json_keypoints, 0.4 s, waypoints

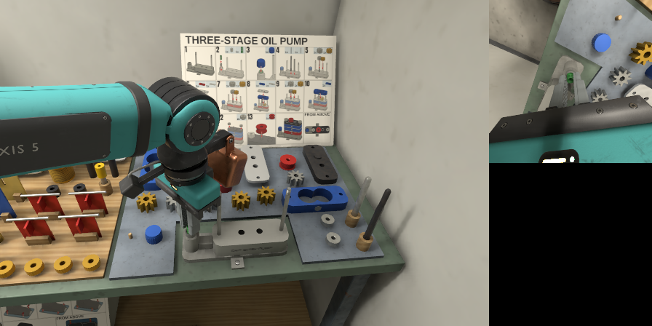R 545 -15 68, 0 0 -100, -5 100 0, 12. Camera 337 -333 512, 57 53 -63, 71 -70 5
{"arm": {"points": [545.0, -15.5, 188.0, 546.0, -31.7, 68.0, 544.4, 0.8, 68.0]}}

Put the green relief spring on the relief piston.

{"arm": {"points": [545.1, -15.6, 180.8, 546.1, -30.0, 60.8, 544.7, -1.1, 60.8]}}
